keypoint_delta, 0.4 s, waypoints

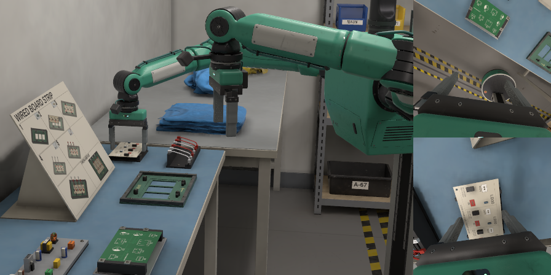R -242 623 2115, 0 100 -1, -99 0 13, 92. L 43 362 1413, 0 100 0, -20 0 98, 110. Base. Camera 653, 0 27 96, 100 -1 0

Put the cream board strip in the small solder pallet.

R501489500488501501510500498 L500500500
